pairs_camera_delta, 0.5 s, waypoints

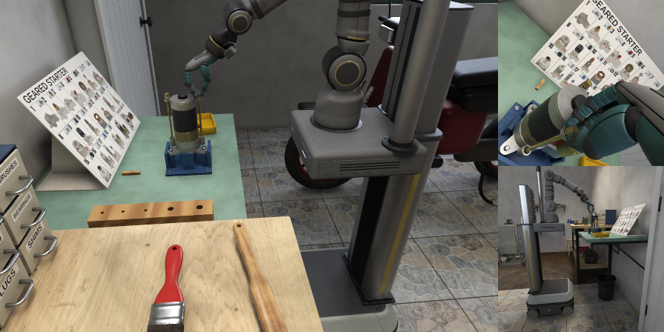R -135 -197 949, 0 85 53, -100 -4 7, 0, tips 11 32 103, 21 47 105, 5 43 104. Base. Camera 1379, 0 -85 -53

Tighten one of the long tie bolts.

position x=-2 y=+1 z=-1 rotation rx=-0.1 ry=+48.2 rz=+30.0 thumb thumb_x=+4 thumb_y=+14 thumb_z=-5 index index_x=-3 index_y=-9 index_z=-4 middle middle_x=+0 middle_y=-4 middle_z=-2
